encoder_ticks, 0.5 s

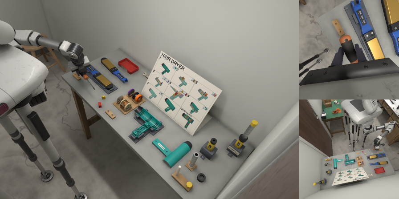R joints -66 107 72 143 83 96 -136, 568 -2 106, 25 21 -94, 83 -54 10, 36. Torso joints 508. Base. Camera -140 -793 1021, 60 27 -75, 48 -87 7
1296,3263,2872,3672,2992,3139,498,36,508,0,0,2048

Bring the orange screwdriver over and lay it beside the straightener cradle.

1333,3254,2956,3695,3064,3110,446,28,508,0,0,2048
